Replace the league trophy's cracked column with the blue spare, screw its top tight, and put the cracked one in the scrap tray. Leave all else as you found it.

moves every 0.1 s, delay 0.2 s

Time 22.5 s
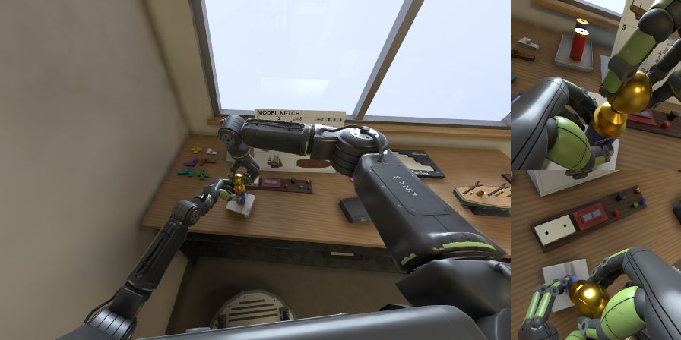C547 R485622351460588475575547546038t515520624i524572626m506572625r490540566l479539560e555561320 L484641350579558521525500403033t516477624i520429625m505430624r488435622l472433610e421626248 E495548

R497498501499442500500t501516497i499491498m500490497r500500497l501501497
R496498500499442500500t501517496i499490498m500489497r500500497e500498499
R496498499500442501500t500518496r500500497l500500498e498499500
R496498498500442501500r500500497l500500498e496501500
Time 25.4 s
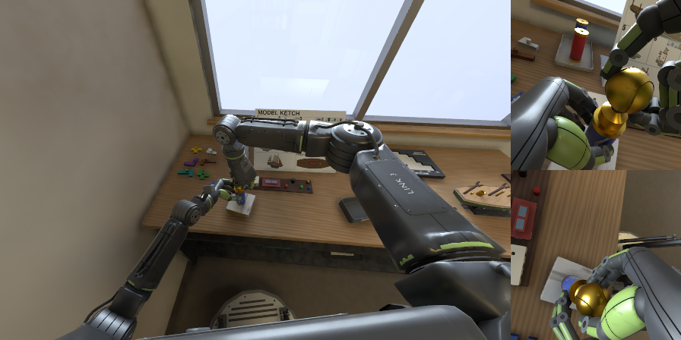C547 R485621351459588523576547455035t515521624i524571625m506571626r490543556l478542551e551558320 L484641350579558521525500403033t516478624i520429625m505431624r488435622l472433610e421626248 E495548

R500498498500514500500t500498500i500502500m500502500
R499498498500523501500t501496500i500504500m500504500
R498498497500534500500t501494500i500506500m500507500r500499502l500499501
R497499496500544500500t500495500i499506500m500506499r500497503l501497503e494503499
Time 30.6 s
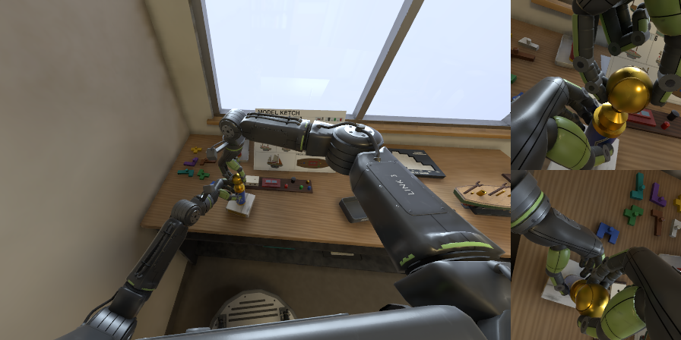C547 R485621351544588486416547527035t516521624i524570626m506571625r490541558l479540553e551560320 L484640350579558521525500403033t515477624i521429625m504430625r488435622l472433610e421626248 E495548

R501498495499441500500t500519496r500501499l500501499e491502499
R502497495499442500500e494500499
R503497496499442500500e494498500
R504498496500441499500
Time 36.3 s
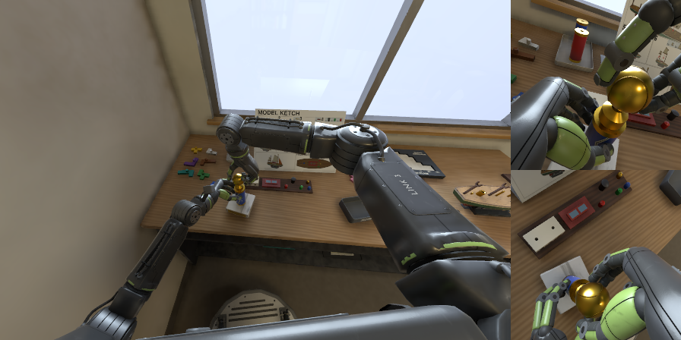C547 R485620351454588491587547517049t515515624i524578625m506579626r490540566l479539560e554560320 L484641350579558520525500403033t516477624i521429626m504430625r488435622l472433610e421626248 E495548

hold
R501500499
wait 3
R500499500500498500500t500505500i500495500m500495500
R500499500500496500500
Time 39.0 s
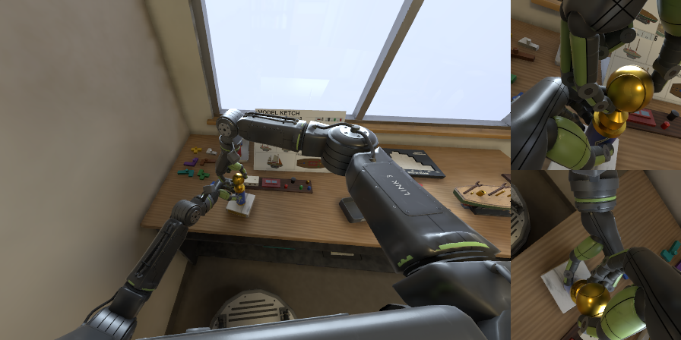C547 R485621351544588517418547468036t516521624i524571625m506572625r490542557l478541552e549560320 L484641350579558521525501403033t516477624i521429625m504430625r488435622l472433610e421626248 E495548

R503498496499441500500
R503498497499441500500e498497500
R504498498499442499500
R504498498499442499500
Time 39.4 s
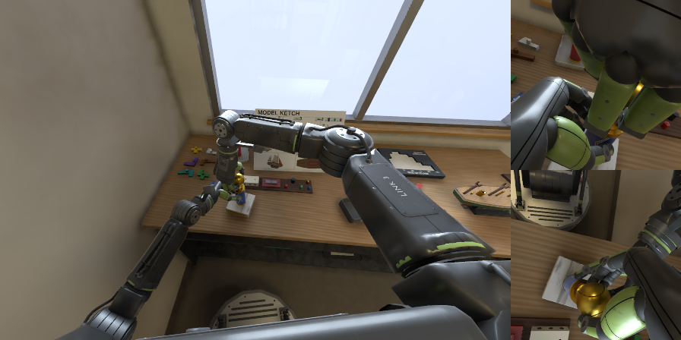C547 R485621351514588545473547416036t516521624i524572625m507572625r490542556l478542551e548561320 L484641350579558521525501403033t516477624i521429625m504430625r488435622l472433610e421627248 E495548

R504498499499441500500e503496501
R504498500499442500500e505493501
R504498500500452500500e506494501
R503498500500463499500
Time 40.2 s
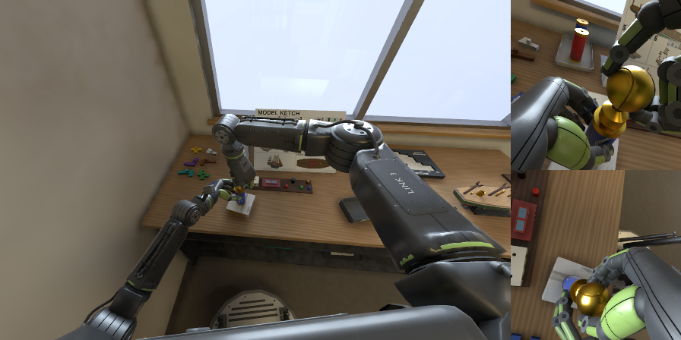C547 R485621351459588524576547455036t516521624i524572625m507572625r490542556l478542551e551558320 L484641350579558521525500403033t516477624i521429625m504430625r488435622l472433610e421627248 E495548

R501498498500507500500t500505499i500498499m500498499 L501503498
R500498498500515500500t500499500i500501500m500501500
R500498498500524500500t500497500i500503500m500503500
R499498497500534500500t500495500i500505500m500504500
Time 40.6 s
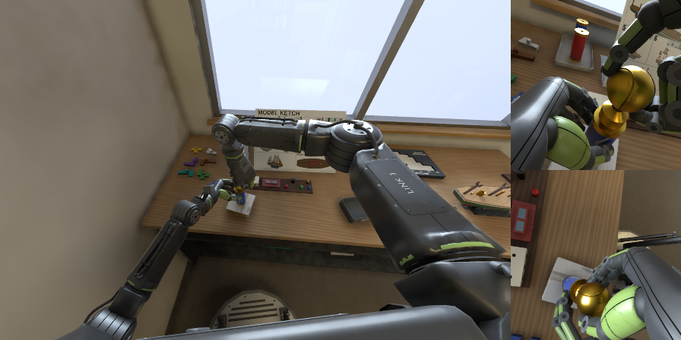C547 R485621351461588527572547450037t515521624i524573625m507573625r490542556l478542551e551558320 L484641350579558521525500403033t516477624i521429625m504430625r488435622l472433610e421627248 E495548

R498499497501543500500t500494500i499506500m500505500r500500503l501498502e495503499
R498500498501551500500t500496500i499504500r500499503l501497504
R498499499500554500500t500499500i500501500m500501500r500498507l500499504e496502499
R497499499500555500500i500499500r500500504l500499503
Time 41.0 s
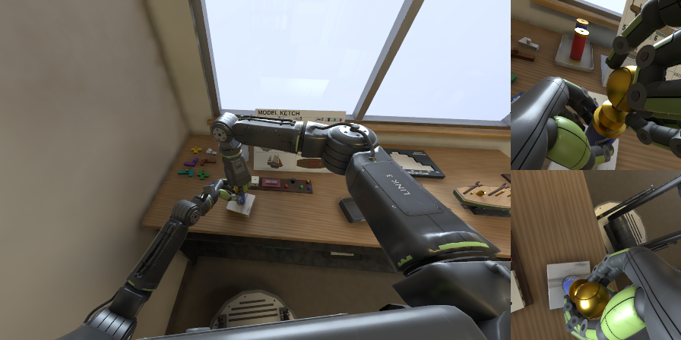C547 R485621351482588544534547419048t515515624i524579625m507579625r490542557l478541552e548560320 L484641350579558521525500403033t516477624i521429625m504430625r488435622l472433610e421627248 E495548

R497499500501555500500r500500503
R498500501501556500500r500500502l500500502
R499499502501556500500l500500502e503499500
R499499502501555500500r500500502
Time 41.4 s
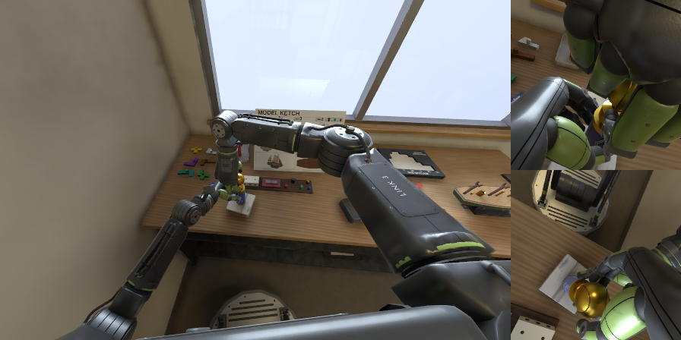C547 R485621351521588542461547421049t515515624i524579625m507579625r490541562l478539556e547562320 L484641350579558520525500403033t516477624i521429625m504430625r488435622l472433610e421627248 E495548

R499499502501555500500r500500502l501500502
R500499502501555500500e506497501
R501499503501556500500r500499501
R502499503501556500500
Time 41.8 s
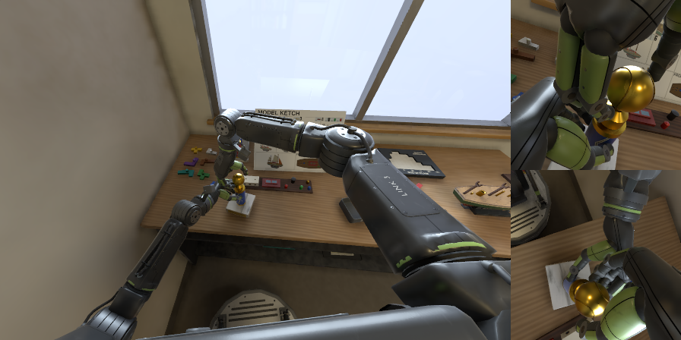C547 R485621351546588512415547477049t515515624i524579625m507579625r490541565l479539558e549560320 L484641350579558520525500403033t516477624i521429625m504430625r488435622l472433610e421627248 E495548

R502499502501556500500
R502499502501555500500e509495500
R503499502501556500500
R504499501501556500500
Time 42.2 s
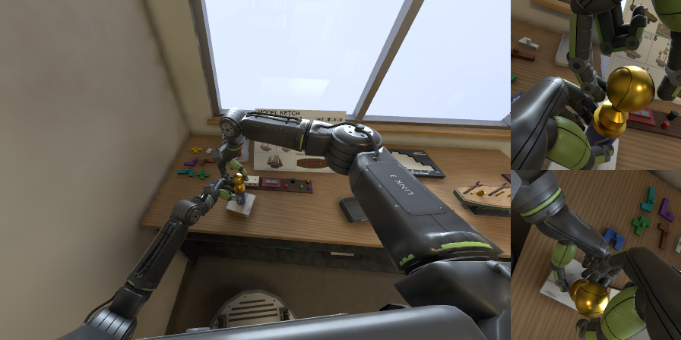C547 R485620351539588474427547549049t515515624i524579625m507579625r490540566l479540559e553559320 L484641350579558520525500403033t516477624i521429625m504430625r488435622l472433610e421626248 E495548

R504499500501556500500e506497500
R504499499501556500500e504497500
R504499499501556500500l500499501e502498500
R504499498500555500500
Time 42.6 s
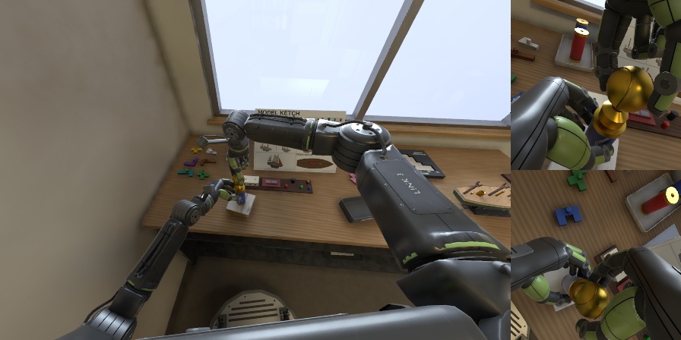C547 R485621351506588454488547588049t515515624i524579625m507579625r490540566l479540559e556558320 L484641350579558520525500403033t516477624i521429625m504430625r488435622l472433610e421626248 E495548

R504499498500555500500
R503499497501556500500e496503500
R502499496501555500500
R502499497500547500500
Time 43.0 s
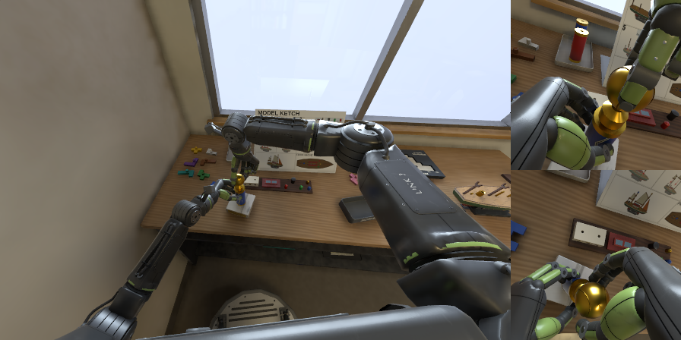C547 R486621351469588465558547567049t515515624i524579625m507579625r490540566l479539560e556559320 L484641350579558520525500403033t516477624i521429625m504430625r488435622l472433610e421627248 E495548

R501500497500536500500e494502500
R501499498500520499500
hold
R500499499500501500500
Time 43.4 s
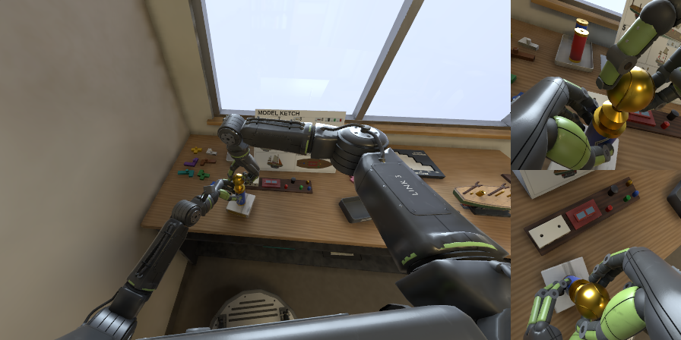C547 R485621351454588490586547519049t515515624i524579625m507579625r490540566l479539560e554560320 L484641350579558520525500403033t516477624i521429625m504430625r488435622l472433610e421627248 E495548

hold
hold
R501499500500498500500t500505500i500495500m500495500
R501499500500495500500
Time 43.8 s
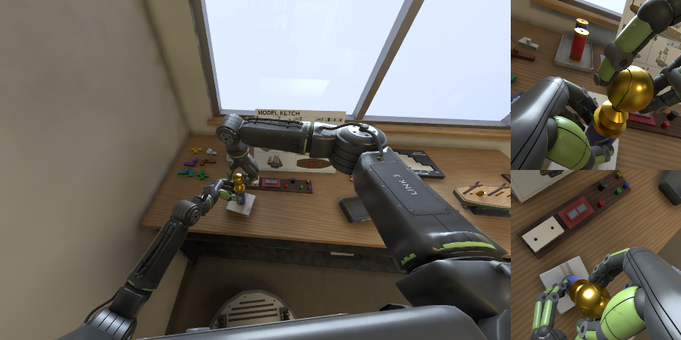C547 R485621351454589491587546517049t515515624i524579625m507579625r490540566l479539560e554560320 L484641350579558520525500403033t516477624i521429625m504430625r488435622l472433610e421627248 E495548

R501499500500492501500t500505500i500495500m500495500
R501499500500488501500t500504500i500495500m500495500
R500499500500479500500t499500500i500499500m500499500
R499499501500469500500t500507499i500497499m500497499r500500499l500501499
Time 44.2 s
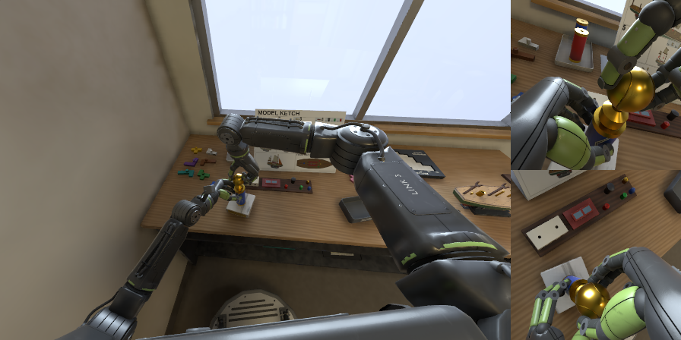C547 R485621351455588485584547527039t516519625i524573626m507573626r490540566l479539560e555560320 L484641350579558520525500403033t516477624i521429625m504430625r488435622l472433610e421627248 E495548

R498499502500457500500t500514497i499494499m499494498r500500497l501500497
R498499502499447500500t501519496i499491498m499492497l501500497e503496500
R498499502499443500500t501517496i499491498r500500497l501500497
R497498501500441501500t501518496i499489498m500490497r500500497l501500497e499497501
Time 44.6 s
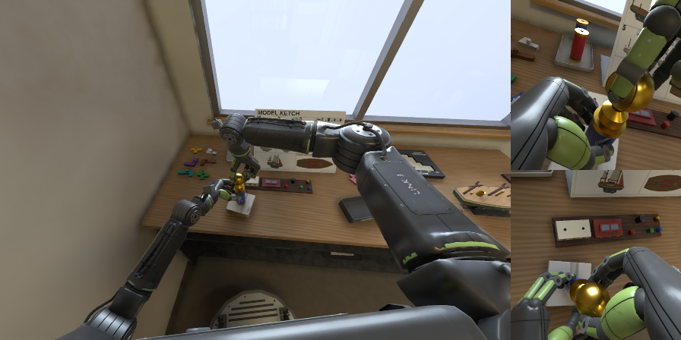C547 R485621351473588462552547571036t515522624i523573625m506572625r490540563l479539557e556559320 L484641350579558521525500403033t516477624i521429625m504430625r488435622l472433610e421627248 E495548

R497498500500441501500m500491498r500500497
R497498499500441500500r500500497l500500498
R497498498499442500500r500500497l500500498
R497498497499442500500e492501500
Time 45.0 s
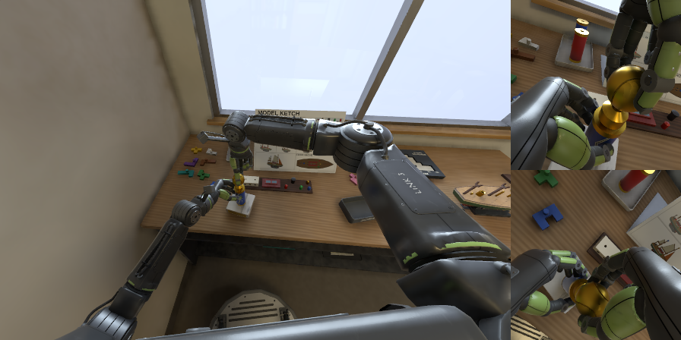C547 R485621351513588455477547585035t515522624i523572625m506571625r491540560l479539554e555559320 L484641350579558521525500403033t516477624i521429625m504430625r488435622l472433610e421627248 E495548

R497498496499442501500r499501498l500501498
R498498496499441501500
R499498495500441500500e492501499
R500498495500442500500r500502499l500501499
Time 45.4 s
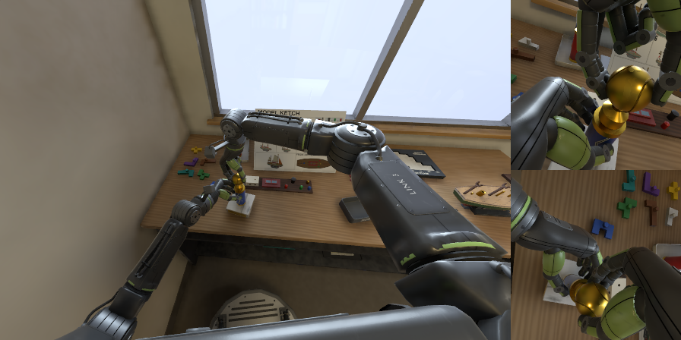C547 R485621351543588481419547535035t515522624i523572625m506571625r490540557l479540552e552560320 L484641350579558521525500403033t516477624i521429625m504430625r488435622l472433610e421627248 E495548

R501498495499442500500 Lt497479494
R502498495499441500500
R503498496499441500500e494499499
R504498497499442500500e494497500
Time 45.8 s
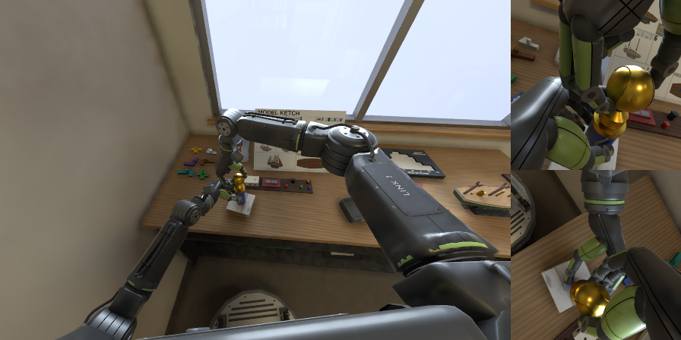C547 R485620351541588522422547459035t515522624i523572625m506571625r490542556l478541551e549561320 L484641350579558521525500403033t515477624i521429625m504430625r488435622l472433610e421627248 E495548

R504498497500442500500e497498500
R504499498500441500500e498499500
R505499499499441500500e500499500
R505499500499442499500e502497500
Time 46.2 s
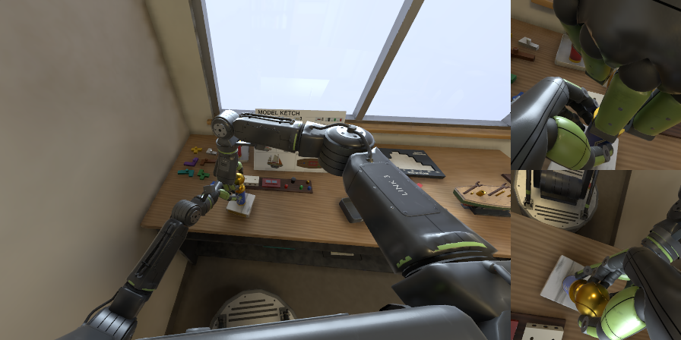C547 R485620351509588546483547413035t515522624i523572625m506571625r490542556l478541551e548560320 L484641350579558521525500403033t515477624i521429625m504430625r488435622l472433610e421627248 E495548

R505499501500442500500e504496501
R504499501499444500500e504494501
R504499501499452500500
R503498501500464500500
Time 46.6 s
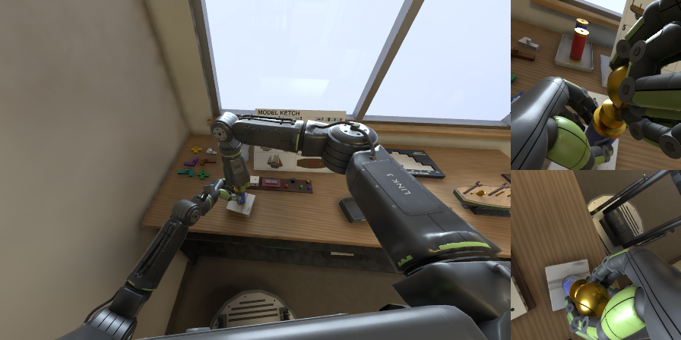C547 R485620351470588536556547432035t515522624i523572625m506571625r490542556l478541551e550558320 L484640350579558520525500403033t515477624i521429625m504430625r488435622l472433610e421627248 E495548

R501497500500480500500
R501496500
R500496500
R500497499500500500500
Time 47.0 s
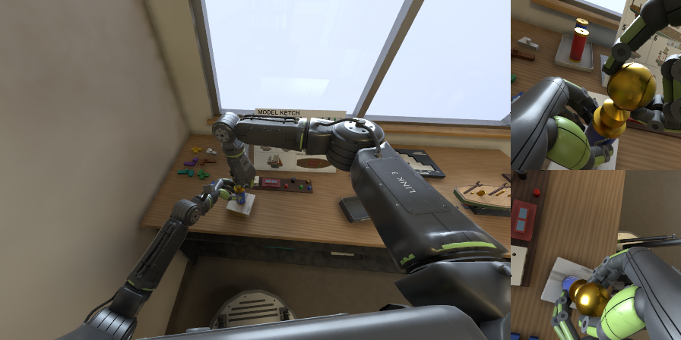C547 R485619351460588524576547455035t515522624i523572625m506571625r490542556l478541551e551557320 L484640350579558520525500403033t515477624i521429625m504430625r488435622l472433610e421626248 E495548

hold
hold
hold
R501493500
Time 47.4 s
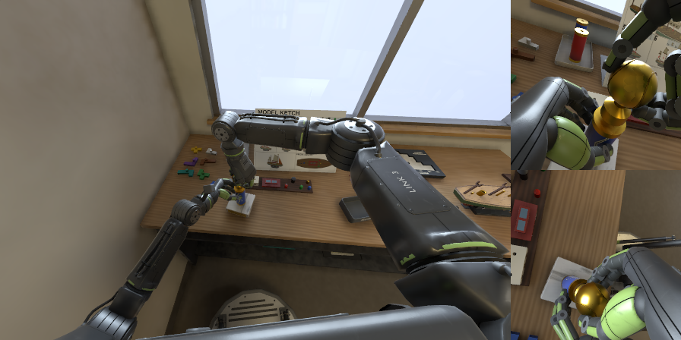C547 R485619351460588524576547455035t515522624i523572625m506571625r490542556l478541551e551557320 L484640350579558520525500403033t515477624i521429625m504430625r488435622l472433610e421627248 E495548

R502485499 Lt499480495
R506475496
R512466493t501518496i499488498m501492498r500501499l500501500
R520461490
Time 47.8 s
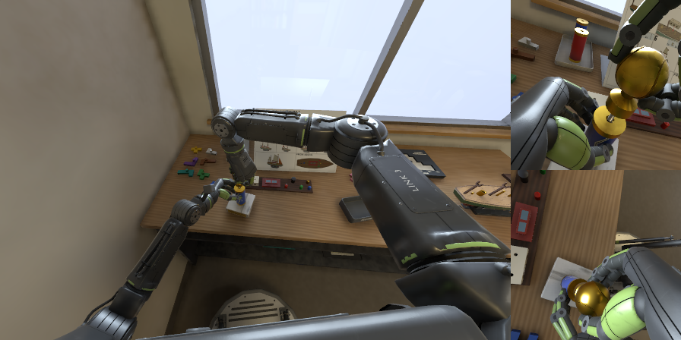C547 R486613350460588524576547455034t515522624i524572625m506570625r490542556l478541551e553554321 L484640350579558520525500403033t515477624i521429625m504430625r488435622l472433610e421626248 E495548

R527461487e529478498 L501502498
R529461486 L501497498
R528461486 L501489498
R527463486e527475492 L500475499
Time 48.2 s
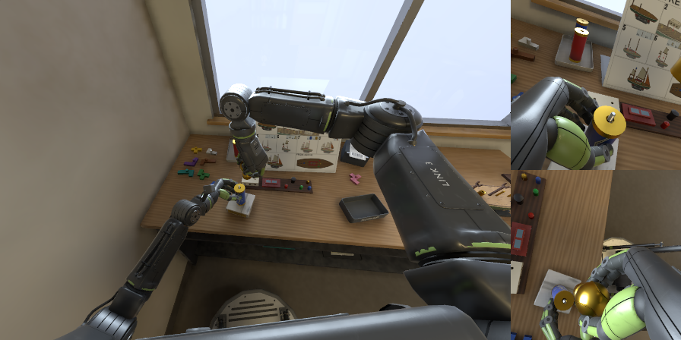C547 R496596345460588524576547455034t514522624i524571626m507570625r490543556l478542551e564545320 L484641350578559520525500403033t514477624i521429625m504430625r488435622l472433610e421626248 E495548

R526465486e525471490 L500463499
R522470487e520479491 L500459499
R517476490t503519495i498489497 L500459499t502479495m501507497
R511484494 L500459500
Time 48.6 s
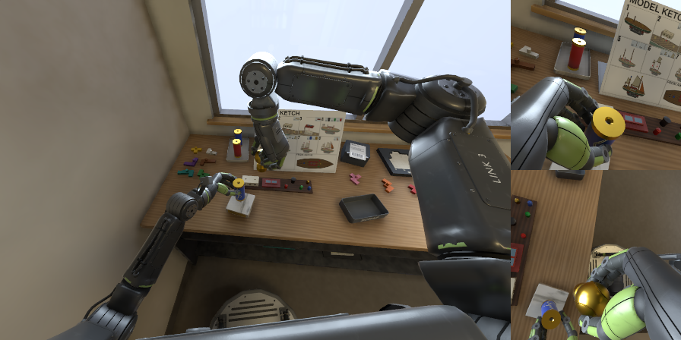C547 R507581340460588524576547455034t514522624i524571626m507570625r490543556l478542551e575535316 L484627349578559520525500403033t513477624i521429625m504430625r488435622l472433610e420626252 E495548

R506491497 L500460501
R502495498 L498464505
L494471510
L487493521500501500500
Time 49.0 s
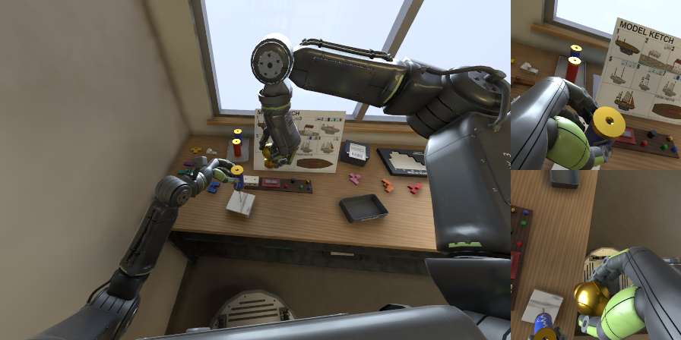C547 R511577338460588524576547455033t515522624i524571625m507570625r490543556l478542551e578533314 L483610351578559520525500403033t513477624i521429625m505430625r488435622l472433610e420623260 E495548

L481517531t504479495m500507498
L479528536
L479530536500500500500
L479531535
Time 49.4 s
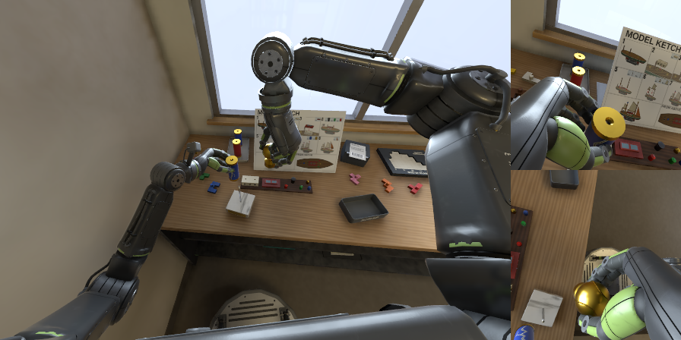C547 R511577338460588524576547455033t515522624i524571625m507570625r490543556l478542551e578533314 L477614363579559519524499403033t514478624i521429625m505430625r488435622l472433610e418619266 E495548

L481533533
L484537527
L488540520
L494538510
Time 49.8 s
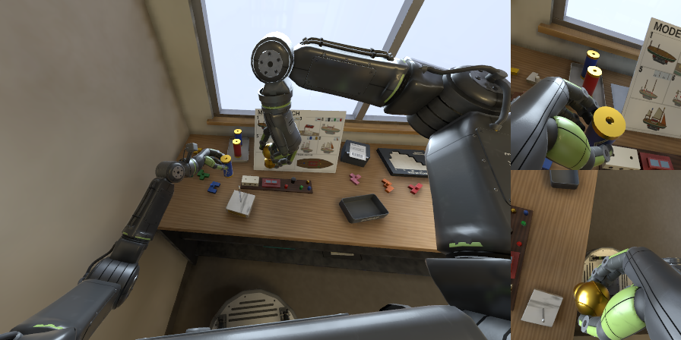C547 R511577338460588524576547455033t515522624i524571625m507570625r490543556l478542551e578533314 L468630378579559518524499403033t515478624i521429625m505430625r488435622l472433610e418615273 E495548

L499533502
L501526498
L501519498
L501513499500500501500
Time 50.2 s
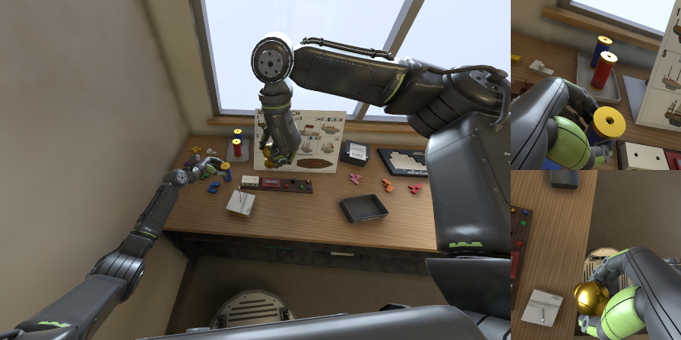C547 R511577338460588524576547455033t515522624i524571625m507570625r490543556l478542551e578533314 L467645381579559519524499403033t515478624i521429625m505430625r488435622l472433610e421616273 E495548

L500509499
L500504499
L500503498
hold
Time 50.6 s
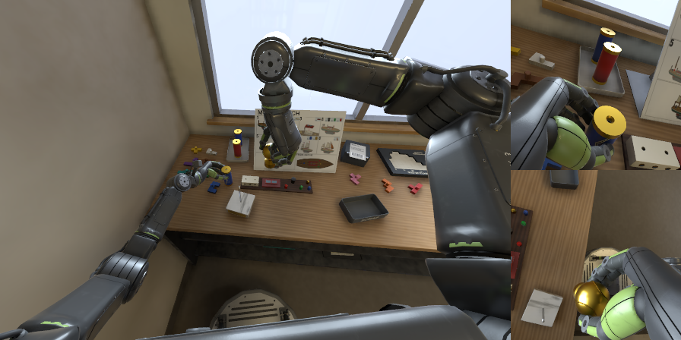C547 R511577338460588524576547455033t515522624i524571625m507570625r490543556l478542551e578533314 L467649382578559519524500403033t516478625i521429625m505431625r488435622l472433610e422616274 E495548

hold
L500499499500500500500
hold
hold
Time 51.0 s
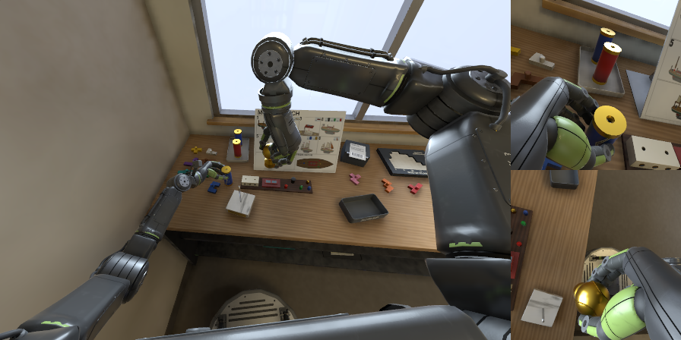C547 R511577338460588524576547455033t515522624i524571625m507570625r490543556l478542551e578533314 L467648382578559519524500403033t516478625i521429625m505431625r488435622l472433610e422616274 E495548

Rt503519495
L500498499
hold
hold
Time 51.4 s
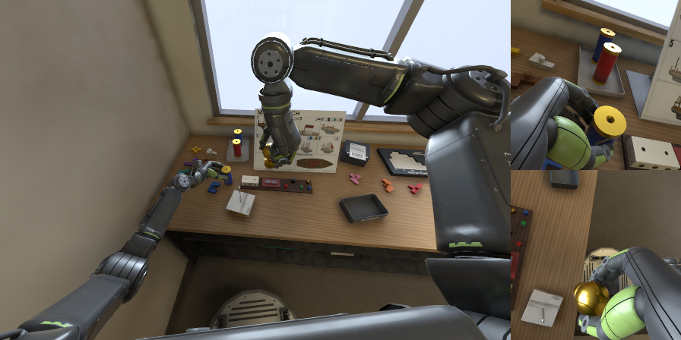C547 R511577338460588524576547455033t516522624i524572625m507570625r490543556l478542551e578533314 L467648382578559519524500403033t516478625i521429625m505431625r488435622l472433610e422616274 E495548

hold
L501499498t500485497i500510498m500504499
L501501498t500496500i500503500m500501500
L500503498499500500500t500501500i500499500m500499500r500499500l500499500
L500503498t500503500i500497500m500497500r500496500l500496500
Lt499505500i500495500m500494500r500493500l500493500
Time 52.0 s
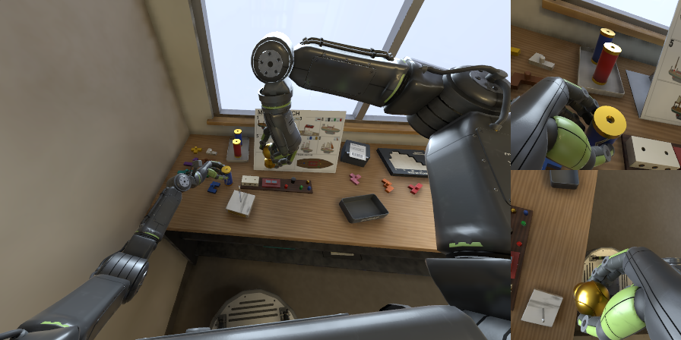C547 R511577338460588524576547455033t516522624i524572625m507570625r490543556l478542551e578533314 L467649382578559519524500403035t517479625i521428626m505430625r488435622l472433610e422616274 E495548

Lt499515499i500485499m500485500r500482500l499480500
Lt499512499i500489499m500488500l500483500
Lt499507500i500493500r500488500
hold
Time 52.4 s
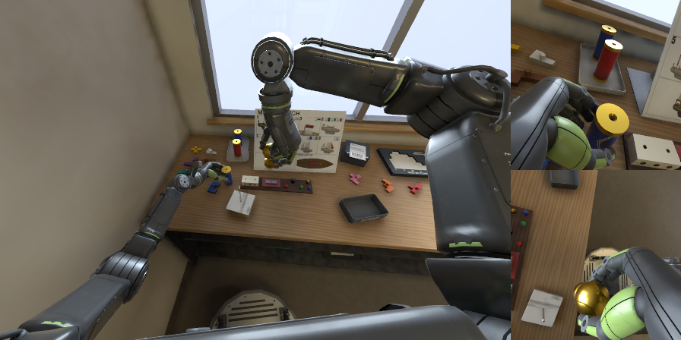C547 R511577338460588524576547455033t516522624i524572625m507570625r490543556l478542551e578533314 L467650381578559519524499403055t516489625i521418625m505419625r488422622l471417611e423616274 E495548

Lt500499500m499499500l500498499
hold
Ll500499500
L500497499l500501500
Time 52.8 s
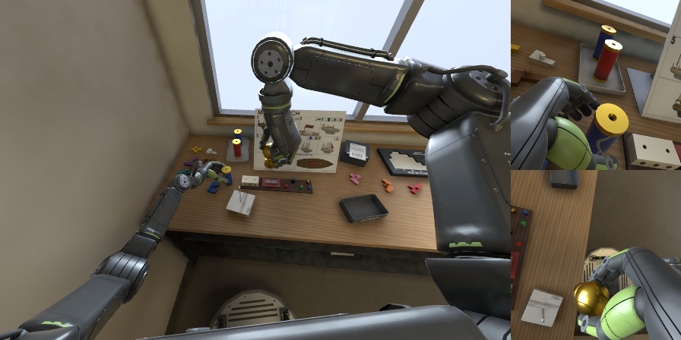C547 R511577338460588524576547455033t516522624i524572625m507570625r490543556l478542551e578533314 L467650381578559519524499403062t515492624i521414625m504415625r488414622l472411609e423616274 E495548

L501496499
L500495498
L497491498
L493486497
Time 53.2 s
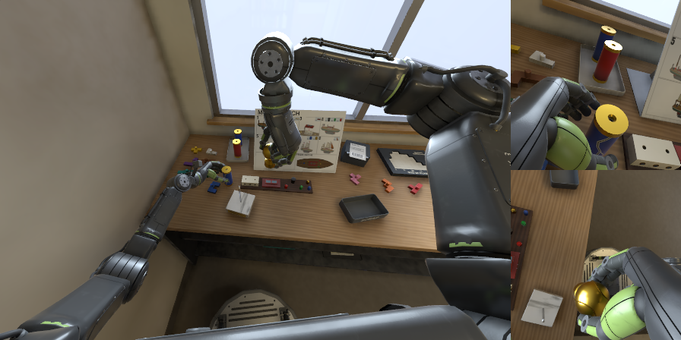C547 R511577338460588524576547455033t516522624i524572625m507570625r490543556l478542551e578533314 L467649381578559519524499403062t515492624i521414626m504415625r488414622l472412609e422616274 E495548

L488476496
L485468492500499500500
L485463484500495500500
L491465475500491500500
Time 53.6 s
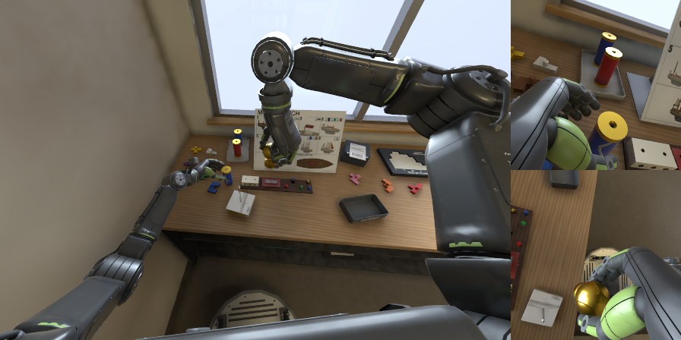C547 R511577338460588524576547455033t516522624i524572625m507570625r490543556l478542551e578533314 L463641380578559519524499403062t515492624i521414626m504415625r488414622l472412609e417616272 E495548

L501474468500487500500
L508483465500485500500
L511488466500485500500
L511490469500485500500
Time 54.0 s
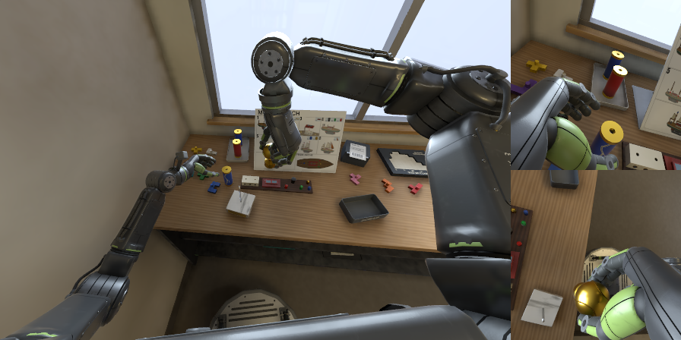C547 R511577338460588524576547455033t516522624i524572625m507570625r490543556l478542551e579533314 L460628369574560531539499408062t515492624i521414626m504415625r488414622l472412609e417622259 E495548

L510492474500488500500
Rt501518496 L508494480500491500500e517509483
L505496486500494499500e506504490
R500499499 L503497492500496499500e500501495
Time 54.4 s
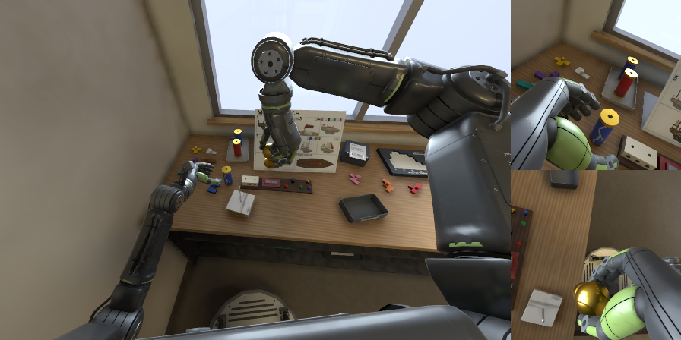C547 R511577338460588524576547455033t516522624i524572625m507570625r490543556l478542551e578533314 L463624357566560546557500418062t515492624i521414626m504415625r488414622l472412609e426628248 E495548

L501498496e499500499
hold
hold
L501499499
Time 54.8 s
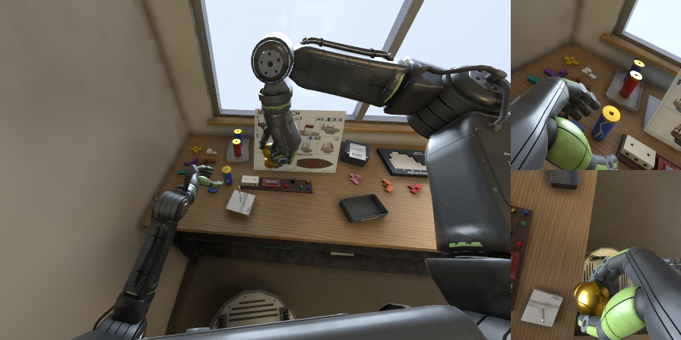C547 R511577338460588524576547455034t516522624i524571625m507570625r490543556l478542551e578533314 L464623355564559549562499421062t515492624i521414626m504415625r488414622l472412609e427629246 E495548

B500500499
B503503491
B509508478
B515513464
L498501502500500500500 B520518452
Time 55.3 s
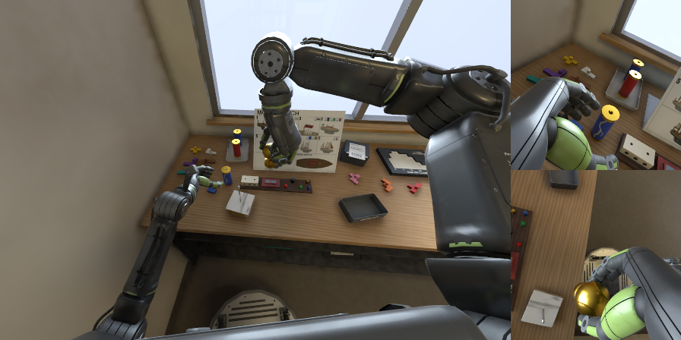C547 R511577338460588524576547455034t516522624i524571625m507570625r490543556l478542551e578533315 L464623355564559549562499421062t515492624i521414626m504415625r488414622l472412609e425629249 E495548

B524521442
B528523435
B530524430
B530525429
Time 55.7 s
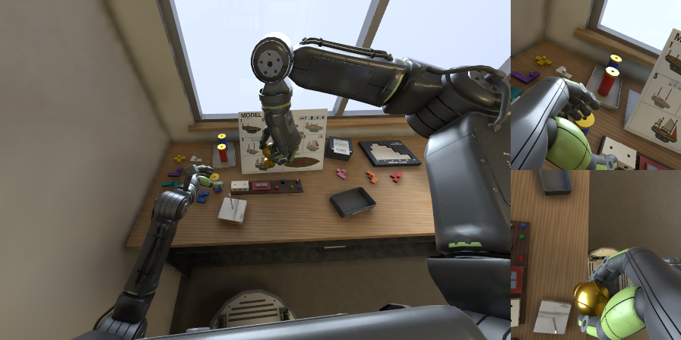C547 R511577338460588524576547455034t516522624i524571625m507570625r490543556l478542551e579533314 L464623355564559549562499421062t515492624i521414626m504415625r488414622l472412609e426628250 E495548

B529524431
B527522435
B524520442
L501498498 B519517453
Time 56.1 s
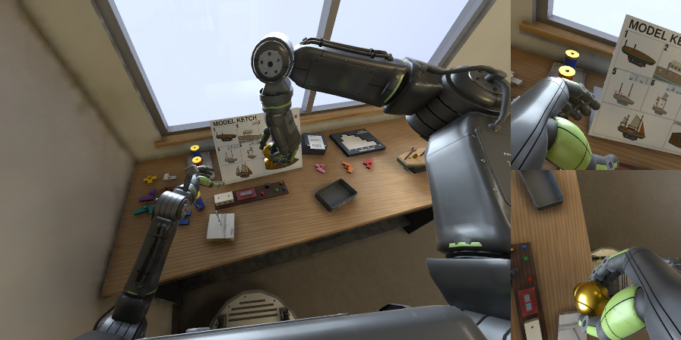C547 R511577338460588524576547455034t516522624i524571625m507570625r490543556l478542551e580533313 L464623355564559549561499421062t515492624i521414626m504415625r488414622l472412609e426629249 E495548

B514512465
B508507478
B503503492
hold
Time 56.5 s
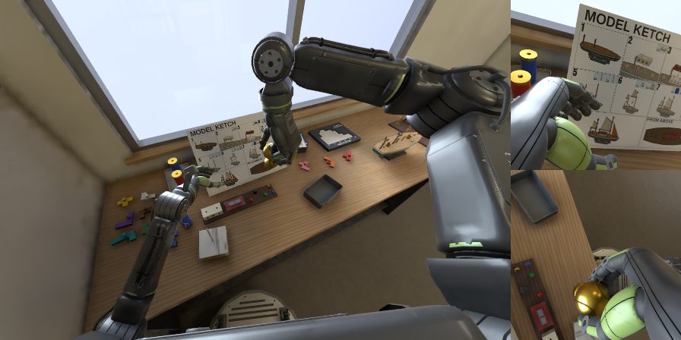C547 R511577338460588524576547455034t516522624i524571625m507570625r490543556l478542551e580532313 L464623354564559549562499421062t515492624i521414626m504415625r488414622l472412609e427628246 E495548

hold
hold
hold
E503499
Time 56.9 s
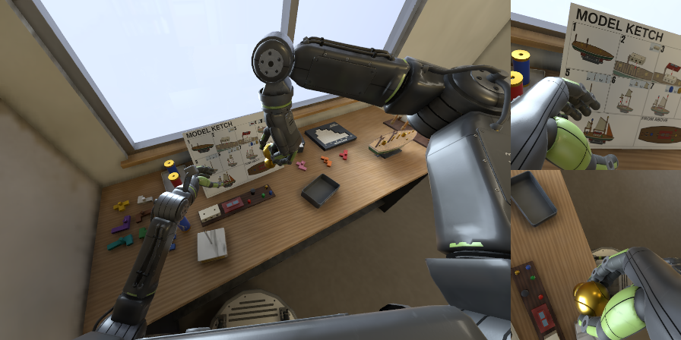C547 R511576338460588524576547455034t516522624i524571625m507570625r490543556l478542551e578533314 L464623355564559549562499421062t515492624i521414626m504415625r488414622l472412609e426629246 E495548

L500499499 E522494
E552487
E583479
R500498498 E601474
